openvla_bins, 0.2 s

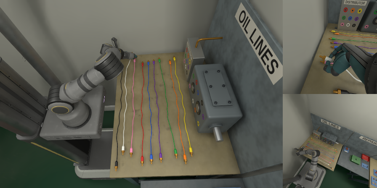R -65 -247 1064, 9 -11 99, 97 23 -7, 2, tips 15 28 90, 15 49 91, 6 37 54. Base. Camera 810, -7 -54 -84

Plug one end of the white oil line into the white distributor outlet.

155 134 116 144 131 162 0 128 128 128 128 128 128 128 129 127 128 128 128
